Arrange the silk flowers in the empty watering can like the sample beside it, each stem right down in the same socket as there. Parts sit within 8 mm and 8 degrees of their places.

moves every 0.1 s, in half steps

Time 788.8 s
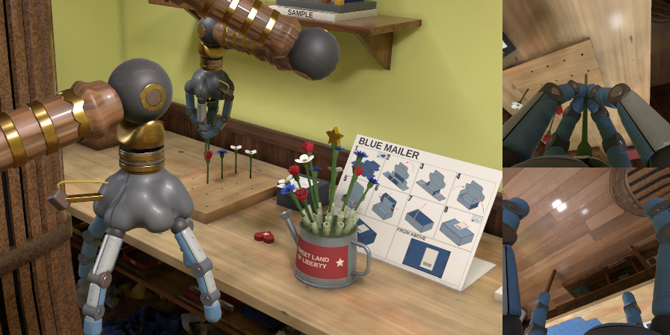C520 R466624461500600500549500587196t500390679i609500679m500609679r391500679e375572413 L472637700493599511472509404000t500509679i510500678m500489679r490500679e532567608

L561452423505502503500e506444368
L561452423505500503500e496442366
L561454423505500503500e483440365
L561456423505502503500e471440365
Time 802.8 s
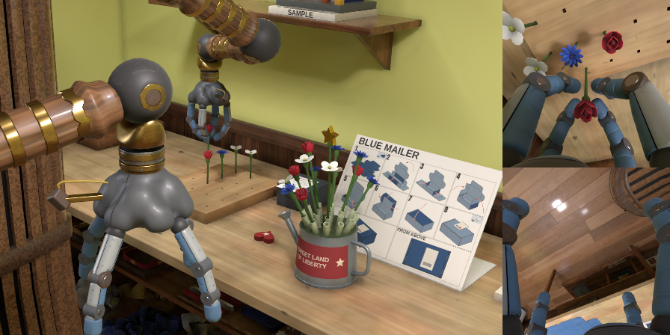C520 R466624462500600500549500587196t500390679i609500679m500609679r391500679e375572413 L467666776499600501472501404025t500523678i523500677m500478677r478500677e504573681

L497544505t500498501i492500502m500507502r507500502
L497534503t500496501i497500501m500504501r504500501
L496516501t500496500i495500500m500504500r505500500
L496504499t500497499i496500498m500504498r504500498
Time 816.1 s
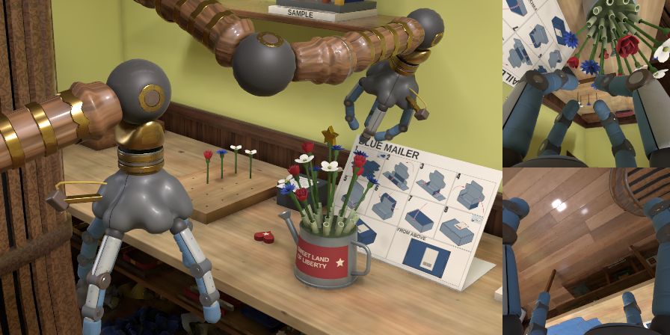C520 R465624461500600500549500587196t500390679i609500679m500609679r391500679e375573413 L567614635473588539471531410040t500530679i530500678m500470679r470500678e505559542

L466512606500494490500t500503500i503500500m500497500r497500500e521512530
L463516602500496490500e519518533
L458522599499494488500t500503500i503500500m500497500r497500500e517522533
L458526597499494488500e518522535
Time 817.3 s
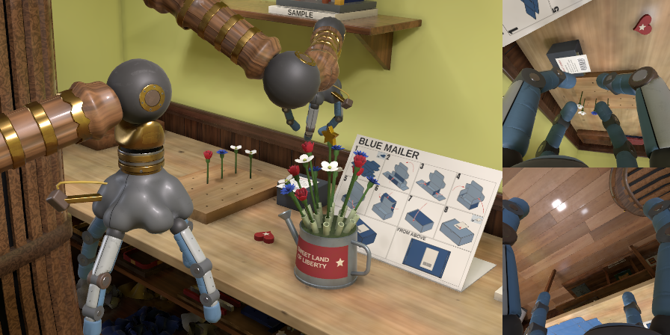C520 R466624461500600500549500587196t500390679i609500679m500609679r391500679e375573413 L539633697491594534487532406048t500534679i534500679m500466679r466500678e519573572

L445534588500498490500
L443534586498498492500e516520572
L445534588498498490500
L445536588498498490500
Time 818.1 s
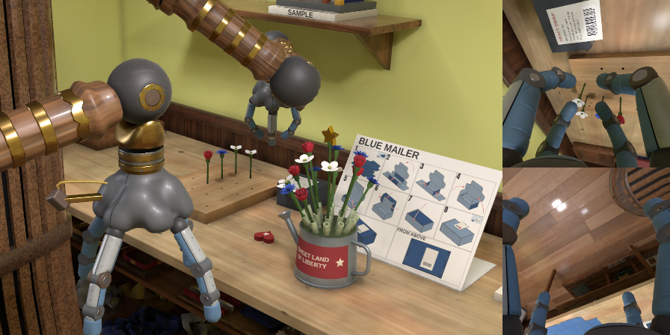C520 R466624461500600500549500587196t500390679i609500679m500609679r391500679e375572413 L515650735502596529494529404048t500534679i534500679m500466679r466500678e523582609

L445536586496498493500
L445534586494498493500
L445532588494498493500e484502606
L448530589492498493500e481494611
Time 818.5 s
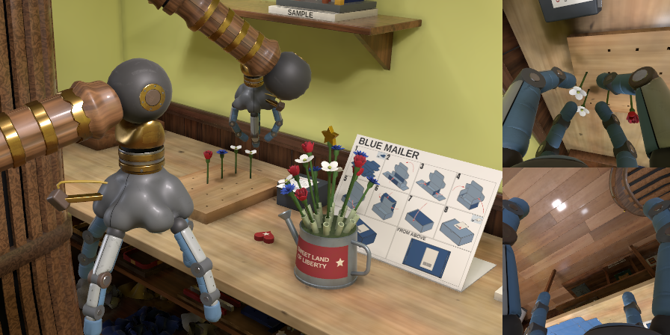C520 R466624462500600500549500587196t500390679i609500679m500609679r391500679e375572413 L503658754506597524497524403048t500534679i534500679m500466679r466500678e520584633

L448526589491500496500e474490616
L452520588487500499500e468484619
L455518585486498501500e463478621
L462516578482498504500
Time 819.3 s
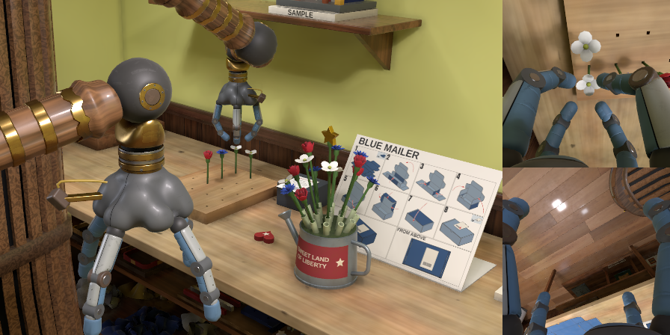C520 R466624462500600500549500587196t500390679i609500679m500609679r391500679e375572413 L490666782500600498498498400048t500534679i534500679m500466679r466500678e502575681

L498498498
hold
hold
hold
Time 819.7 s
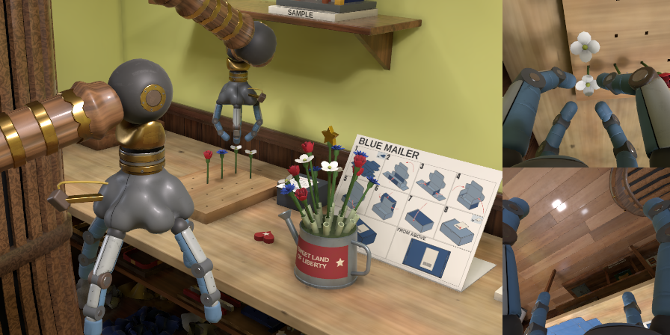C520 R466624461500600500549500587196t500390679i609500679m500609679r391500679e375572413 L490666781500600497498497400048t500534679i534500679m500466679r466500678e501574682

hold
hold
L495498497
hold
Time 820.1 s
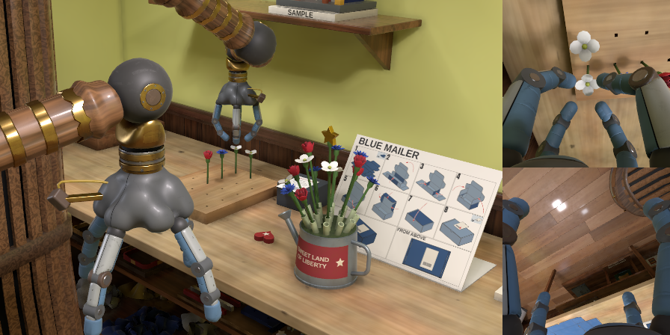C520 R466624462500600500549500587196t500390679i609500679m500609679r391500679e375572413 L489666781500600498498498400048t500534679i534500679m500466679r466500678e501574682

hold
hold
hold
L498514498
L500532498t500498500i499500500m500502500r501500500
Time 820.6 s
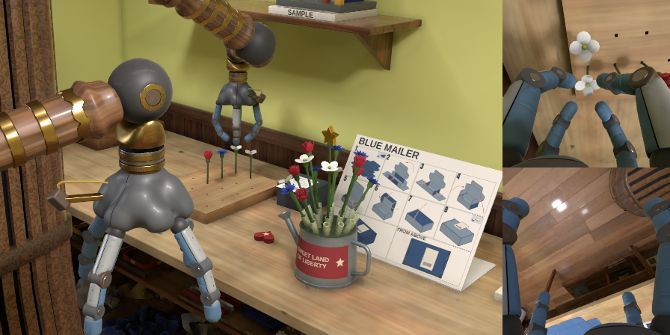C520 R466624462500600500549500587196t500390679i609500679m500609679r391500679e375572413 L490667781500600498498498400048t500534679i534500679m500466679r466500678e501575682

L497550497t500497499i496500499m500505498r504500499
L497558495t500498500i499500500m500502500r501500500
L497562495t500496500i496500500m500504500r504500500e481516506
L496560493t500494501i494500501m500506501r506500501e481514506
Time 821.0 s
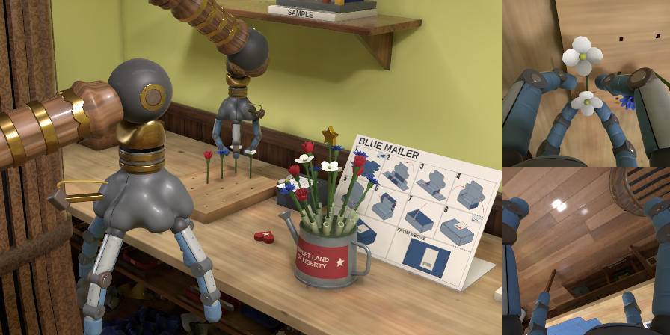C520 R466624462500600500549500587196t500390679i609500679m500609679r391500679e375573413 L489680780500600497498497400042t500531679i531500678m500469679r469500678e496579683

L498550492t500489500i489500500m500511500r511500500
L497538495t500488500i488500500m500512500r512500500
L498520498t500498499i497500499m500503499r502500499
Lt500496498i493500497m500507497r507500497
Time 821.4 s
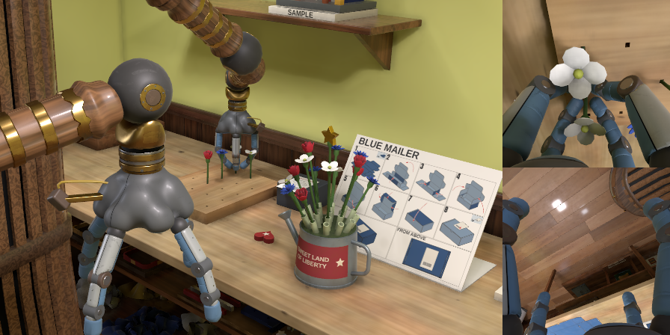C520 R466624462500600500549500587196t500390679i609500679m500609679r391500679e375572413 L489689779500600497498497400020t500519679i521500679m500480679r479500679e492581684

Lt500496500i496500500m500504500r504500500
L498498498t500497501i497500501m500503501r503500501
Lt500497501i498500501m500503501r502500501
Lt500496500i496500500m500505500r504500500
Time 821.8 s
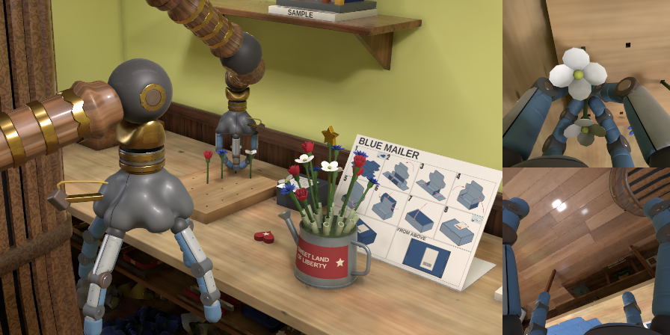C520 R466624462500600500549500587196t500390679i609500679m500609679r391500679e375572413 L489689779500600498498498400014t500517679i517500679m500484679r482500679e493581684

Lt500495500i495500500m500505500r505500500
Lt500495500i495500500m500505500r505500500
Lt500495500i495500500m500505500r505500500
Lt500495500i494500500m500506500r505500500
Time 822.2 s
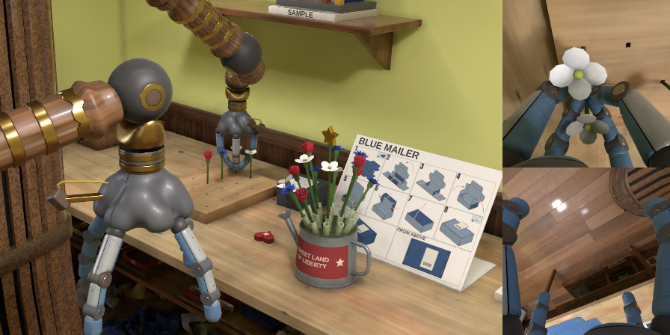C520 R466624462500600500549500587196t500390679i609500679m500609679r391500679e375572413 L489689779500600498498498400004t500511680i513500680m500488680r487500679e493581684

Lt500499499i493500499m500502499r506500499
Lt500497498i495500497m500505497r504500498
Lt500493496i491500494m501510494r507500495
Lt500490495i490500493m500514492r511500493
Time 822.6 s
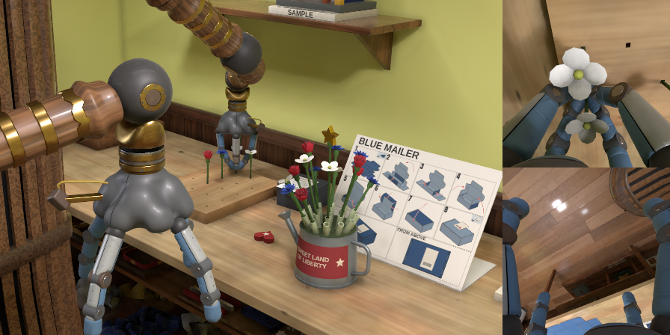C520 R466624462500600500549500587196t500390679i609500679m500609679r391500679e375572413 L489689779500600498498498400002t500510679i510500679m500489680r489500679e493581684

Lt500492495
L498496498t500494496i493500496m500511494r508500495
L498488498t500494497
L498480500
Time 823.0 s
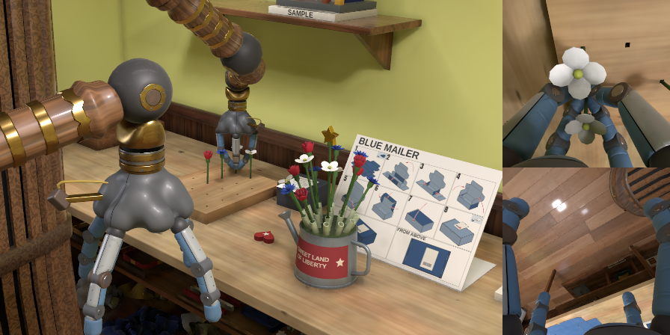C520 R466624462500600500549500587196t500390679i609500679m500609679r391500679e375572413 L489688779500600498498498400000t500510679i510500679m500490680r489500679e493581684

L498468500m499510494
L498460500
L498454500
L498458500
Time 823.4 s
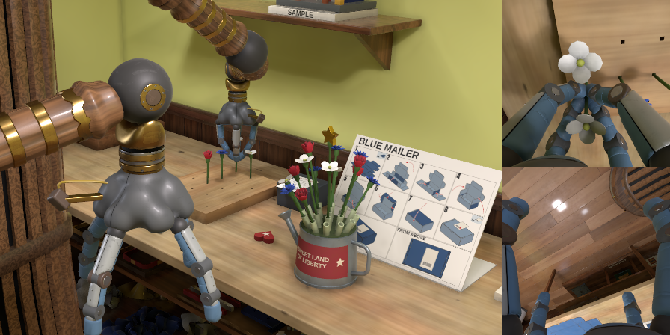C520 R466624462500600500549500587196t500390679i609500679m500609679r391500679e375572413 L489680779500600498498498400000t500510679i510500679m500490679r489500679e497580682

L498474500t500493496m499511494r509500495
Lt500494496i494500496
hold
hold
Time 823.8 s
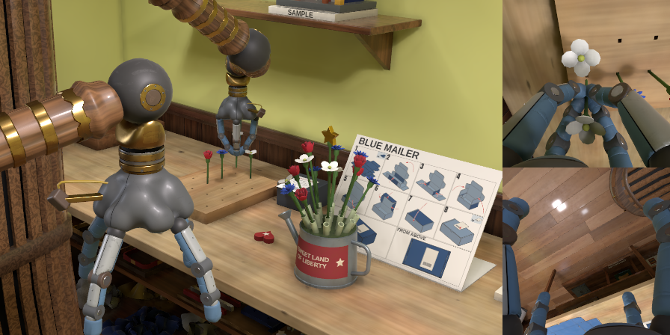C520 R466624462500600500549500587196t500390679i609500679m500609679r391500679e375572413 L490677780500600498498498400000t500510679i510500679m500490679r489500678e498579682

L497478486504504501500t500494497i494500497e525500474
L500456469511510502500e549506440
L505448446513514503500e558518410
L504454423511516506500t500492496i492500496m499512493r510500494e552530391
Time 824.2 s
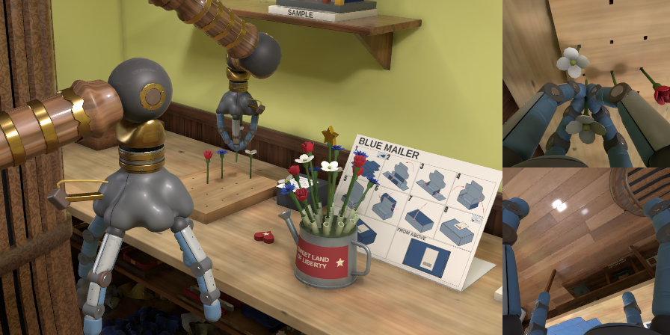C520 R466624462500600500549500587196t500390679i609500679m500609679r391500679e375572413 L490670774499600504492504400000t500510679i510500679m500490679r489500678e506581670

L507456410511516506500i491500495m499514492r512500493e544534380
L508460404510516506500t500491495e535532376
L508462402508516507500i491500495e524530376
L507464400508516507500e514528374
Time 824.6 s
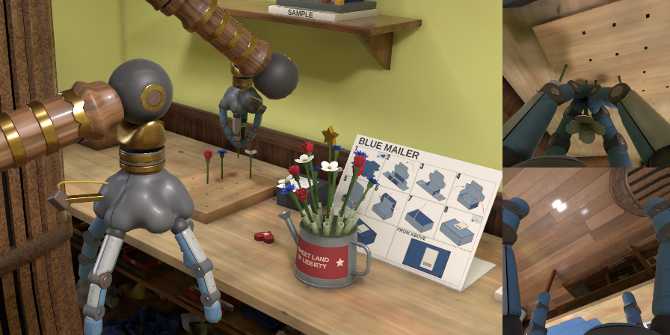C520 R466624461500600500549500587196t500390679i609500679m500609679r391500679e375572413 L492661754496599514479512403000t500509679i510500679m500490679r490500678e514588643

L511466399508516509500e506526374
L513466399506514509500e500522377
L511466399506514509500e501510381
L513466401506516509500e515482380
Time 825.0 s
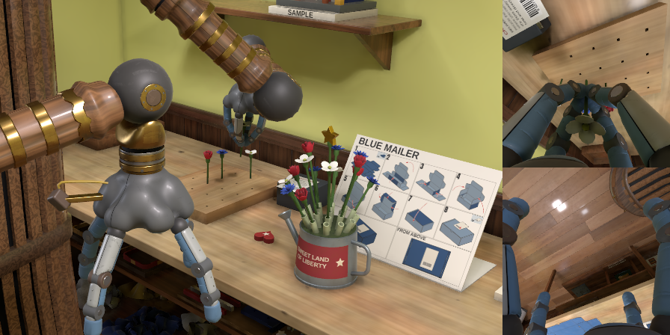C520 R466624462500600500549500587196t500390679i609500679m500609679r391500679e375573413 L495654732493597521468518407000t500509679i510500679m500490679r490500678e514593615

L515466399504516511500e508476377
L514466395504516511500e487488374
L514468395504516511500e470496371
L516468394505516513500e462492373
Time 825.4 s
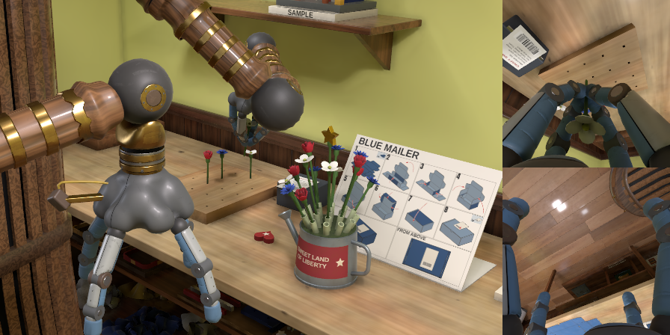C520 R466624461500600500549500587196t500390679i609500679m500609679r391500679e375572413 L499646710489595528455520413000t500509679i510500679m500490679r490500678e512590588

L516466396505516513500i492500496m499515491r512500493
L516468396505516513500
L516470396505516513500
L518470396505516513500
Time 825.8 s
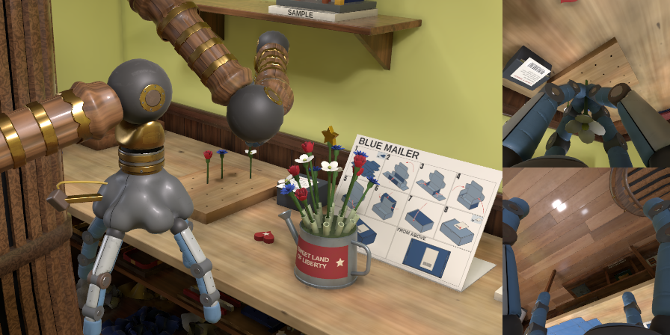C520 R466624461500600500549500587196t500390679i609500679m500609679r391500679e375572413 L502639687484592535443520421000t500509679i510500679m500490679r490500678e500587561

L518470396505516513500
L520472395505516515500e429464399
L520472395505516515500
L522474395505516515500
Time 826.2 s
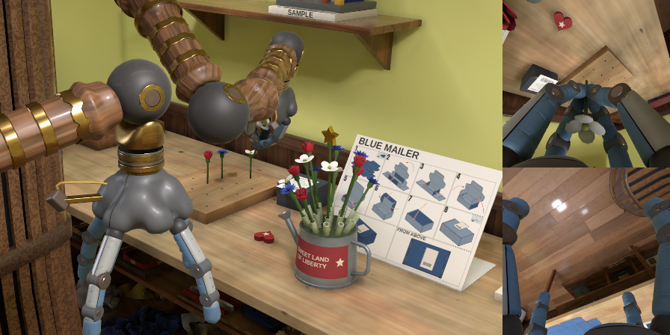C520 R465624461500600500549500587196t500390679i609500679m500609679r391500679e375573413 L507632664480589542431518430000t500509679i510500679m500490679r490500678e483581539

L523474397503516516500e413482437
L525476396504518518500e413488449
L525478398506518517500
L529480398506516517500
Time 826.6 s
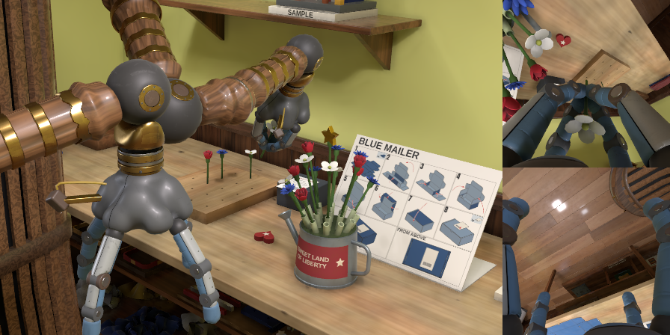C520 R465624461500600500549500587196t500390679i609500679m500609679r391500679e375572413 L512627641476584549421512440000t500509679i510500679m500490679r490500678e464577527

L533482399506518517500
L538486400506520517500
L542492403506520519500
L547496406506520519500
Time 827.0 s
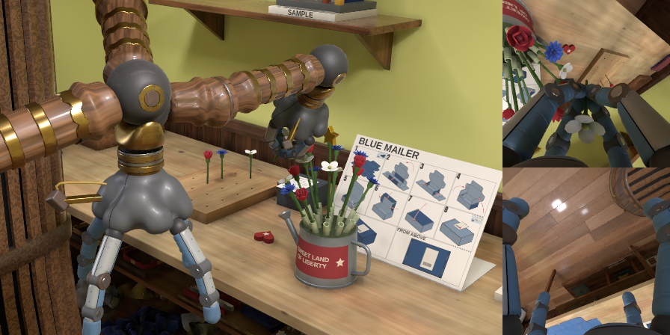C520 R465624461500600500549500587196t500390679i609500679m500609679r391500679e375572413 L520623619473577557412504453000t500509679i510500679m500490679r490500678e453572521

L554504411506520517500e498486490
L561514415506522517500e509490496
L564528427508522519500t500493496i493500496m498514492r511500494e520502506
L563542439508522517500i494500497m498513493r509500495e529508512
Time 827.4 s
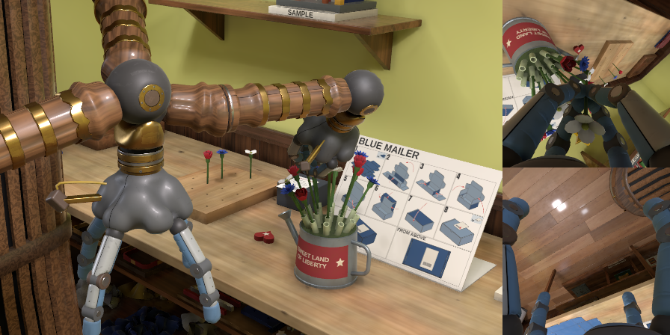C520 R465624461500600500549500587196t500390679i609500679m500609679r391500679e375572413 L533626600472569566406493468000t500509679i510500679m500490679r490500678e454571520

L558560457505522515500i493500496m499514492r511500494
L553576472505520515500t500492495i492500496m499515491r512500493
L543588493503518514500t500491495i492500495m499516490r513500493
L531590512500516510500e530536534
